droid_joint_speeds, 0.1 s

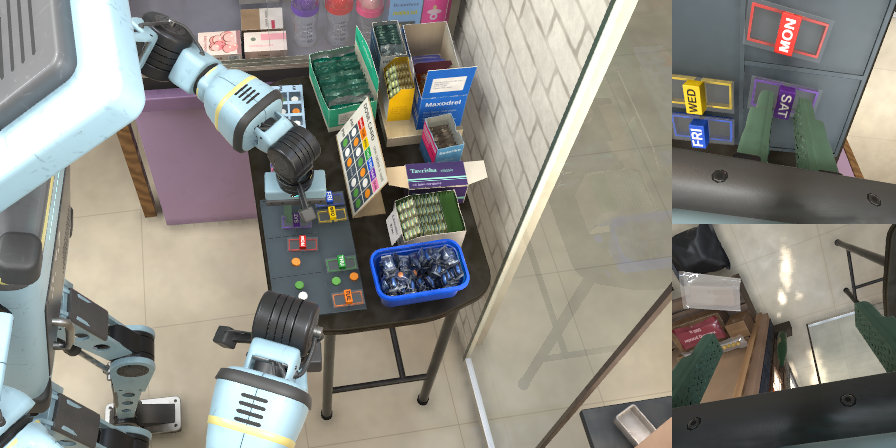R joints 74 39 -67 116 70 -102 70, 400 -164 949, 0 0 -100, 0 100 0, 110. L joints 47 40 -60 92 49 -81 134, 420 258 737, 0 0 -100, -100 0 0, 18. Torso joints 490. Base. Camera 415 -580 2066, 5 52 -85, 100 -6 2

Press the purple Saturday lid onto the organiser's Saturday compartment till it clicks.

[0.00, 0.00, 0.00, 0.00, 0.00, 0.00, 0.00, 0.00, -0.05, -0.02, 0.00, -0.04, -0.07, 0.07, 0.03, 0.85, 0.000, 0.000, 0.000, 0.00]
